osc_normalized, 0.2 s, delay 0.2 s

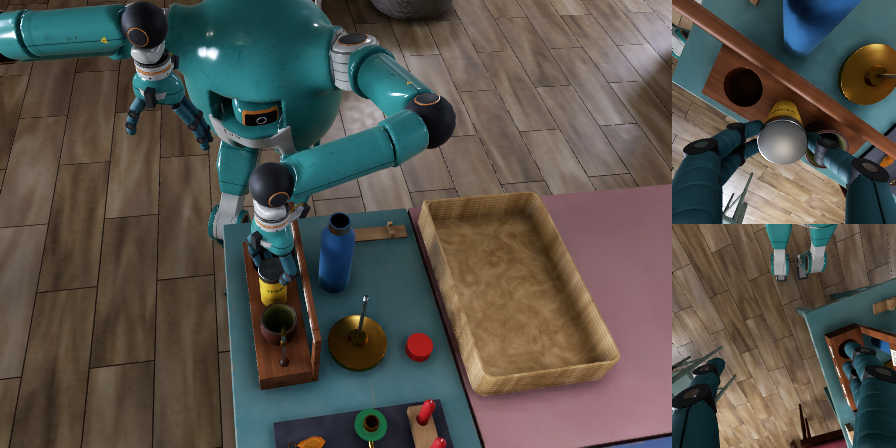R 369 -93 292, 0 0 -100, 0 100 0, 126, tips 0 -75 146, 12 74 147, -12 74 147. L 543 147 153, 0 -1 -100, 64 77 -1, 44, tips 0 31 145, 12 -30 147, -12 -31 147. Base. Camera 1151 300 1069, -63 -4 -78, -15 99 6

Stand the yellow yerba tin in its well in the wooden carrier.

[0.000, 0.000, 0.000, 0.000, 0.000, 0.000, -1.00, 0.000, 0.000, 0.000, 0.000, 0.000, 0.000, 0.000, 0.000, 0.000, 0.000, 0.000, -0.029, 0.000, 0.000, 0.000, 0.53, 0.000, 0.000, 0.000, 0.000, 0.000, 0.000, 0.000, 0.000, 0.000, 0.000, 0.000, 0.000]
